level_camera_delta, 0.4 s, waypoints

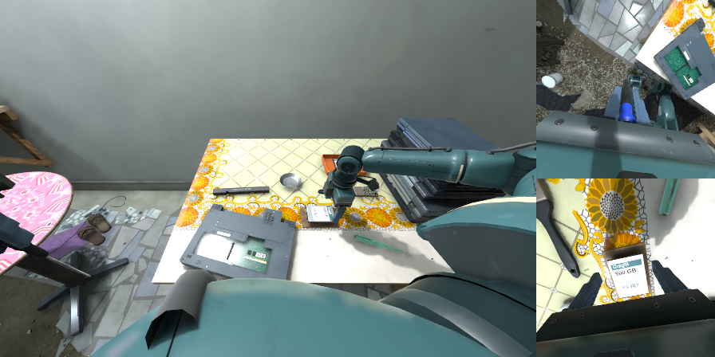R 219 511 373, 1 100 0, 0 0 -100, 88. L -361 239 117, 0 100 0, 94 0 34, 17. Base. Head -20 45. Camera 573, 0 71 71, 100 0 0

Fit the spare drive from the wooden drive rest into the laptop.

R501508499500499500496 L500500501500500500483 B500500500
